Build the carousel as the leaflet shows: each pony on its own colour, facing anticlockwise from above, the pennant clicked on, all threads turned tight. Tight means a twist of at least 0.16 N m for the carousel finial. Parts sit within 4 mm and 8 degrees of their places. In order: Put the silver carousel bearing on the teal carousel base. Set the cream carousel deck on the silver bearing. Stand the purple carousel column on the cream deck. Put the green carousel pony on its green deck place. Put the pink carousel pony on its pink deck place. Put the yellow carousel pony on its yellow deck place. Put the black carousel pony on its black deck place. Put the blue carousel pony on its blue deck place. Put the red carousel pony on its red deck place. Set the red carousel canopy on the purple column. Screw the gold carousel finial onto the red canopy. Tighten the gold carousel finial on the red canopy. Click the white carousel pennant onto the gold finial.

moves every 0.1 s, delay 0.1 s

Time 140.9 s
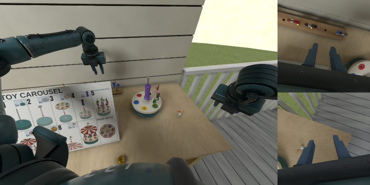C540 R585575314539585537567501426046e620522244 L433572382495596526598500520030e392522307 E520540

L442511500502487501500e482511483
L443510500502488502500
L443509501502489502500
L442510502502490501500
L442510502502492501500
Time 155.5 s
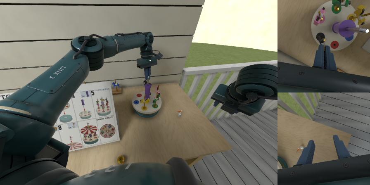C540 R585575314539585537567501426046e620522244 L513578375510599486416501446003e458523326 E520540

hold
hold
hold
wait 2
L499500500
hold
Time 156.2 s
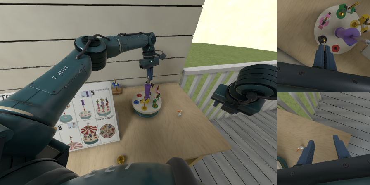C540 R585575314539585537567501426046e620522244 L515578375511598486419501441003e460523326 E520540

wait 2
L500501501
L500503501500499500500
L500505500
L500506500
L500506500501500500500
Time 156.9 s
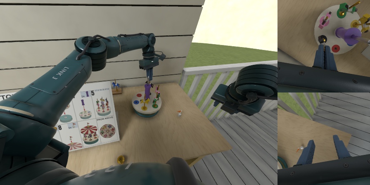C540 R585575314539585537567501426046e620522244 L515579375511598486420501440003e460524326 E520540

L500505500
L500505500
L500505500
L500506500
L500505500
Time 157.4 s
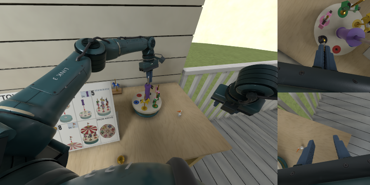C540 R585575314539585537567501426046e620522244 L515582375511599487420501440003e459525326 E520540

L500504500
hold
hold
hold
L500501500500500500518
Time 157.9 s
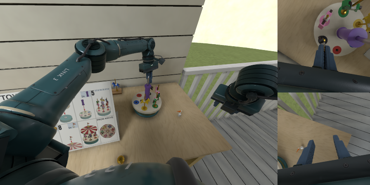C540 R585575314539585537567501426046e620522244 L515584375511599487420501440003e459526326 E520540

hold
hold
hold
L500499500
L500494501
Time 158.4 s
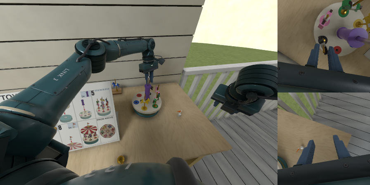C540 R585575314539585537567501426046e620522244 L515584375511599487420501440021e459526326 E520540

L499486502
L494477504500502501500
L486471507501504501509
L471480513504509502500
L455495517506515504500e474490501
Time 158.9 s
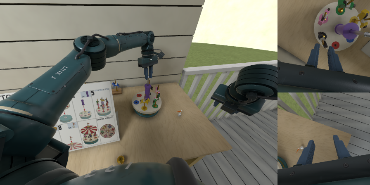C540 R585575314539585537567501426046e620522244 L512575377510599488418501443022e459522326 E520540

L448507519507518504500e467493502
L447511519507519504500e464497501
L449512518508519503500
L450512518508519502500
L449510519508519502500
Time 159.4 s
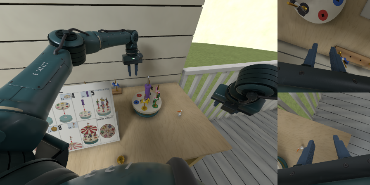C540 R585575314539585537567501426046e620522244 L482578388500600501403501476030e436520326 E520540

L450509519508519501500e464503494
L452507518508518501500e466502492
L456506516508516500500e470503493
L468504512506512500500
L480502508503508500500
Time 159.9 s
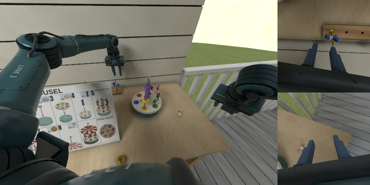C540 R585575314539585537567501426046e620522244 L459582397502599514400501507030e422522323 E520540

L491501504501504500500
hold
hold
hold
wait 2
L501499500
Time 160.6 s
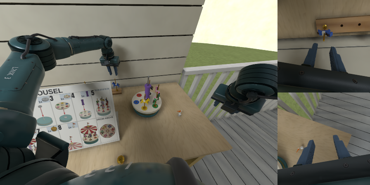C540 R585575314539585537567501426046e620522244 L453582399503599517401500514030e418523323 E520540

hold
L501500500
hold
hold
L500507500500500500495
L500516499500500500488
